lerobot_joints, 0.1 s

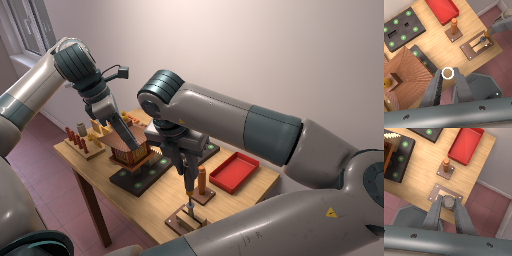R joints 104 38 -70 138 -80 99 84, 440 -128 237, 30 9 -95, 30 -95 0, 27. L joints 108 28 -69 137 -77 96 85, 410 61 260, 30 -15 -94, -46 -89 0, 26. Torso joints 597. Camera 103 -457 660, 63 57 -53, 66 -75 -4
{"right_j1.pos": 103.6, "right_j2.pos": 37.6, "right_j3.pos": -69.5, "right_j4.pos": 137.8, "right_j5.pos": -79.6, "right_j6.pos": 99.2, "right_j7.pos": 84.3, "right_grip.pos": 21, "left_j1.pos": 108.1, "left_j2.pos": 28.0, "left_j3.pos": -69.0, "left_j4.pos": 137.0, "left_j5.pos": -77.0, "left_j6.pos": 95.9, "left_j7.pos": 84.7, "left_grip.pos": 21, "t1.pos": 597.3}

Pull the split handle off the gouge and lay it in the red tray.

{"right_j1.pos": 103.8, "right_j2.pos": 37.6, "right_j3.pos": -69.4, "right_j4.pos": 137.7, "right_j5.pos": -79.3, "right_j6.pos": 99.3, "right_j7.pos": 84.3, "right_grip.pos": 0, "left_j1.pos": 108.1, "left_j2.pos": 28.0, "left_j3.pos": -69.0, "left_j4.pos": 137.0, "left_j5.pos": -77.0, "left_j6.pos": 95.9, "left_j7.pos": 84.8, "left_grip.pos": 0, "t1.pos": 597.2}
